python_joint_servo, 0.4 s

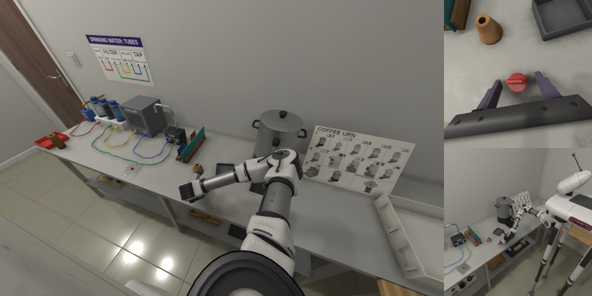R joints 13 87 -121 122 -146 76 -68, 621 291 20, 56 15 -81, 25 -97 0, 70. Torso joints 676. Base. Camera 248 29 714, 69 26 -68, 35 -94 0
arm.servo_j([0.221, 1.525, -2.113, 2.123, -2.553, 1.319, -1.184])
arm.gripper.move(0.070)
torso.move(0.676)
base.move(0.000, 0.000, 0.000)

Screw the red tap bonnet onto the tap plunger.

arm.servo_j([0.220, 1.522, -2.116, 2.119, -2.556, 1.316, -1.184])
arm.gripper.move(0.030)
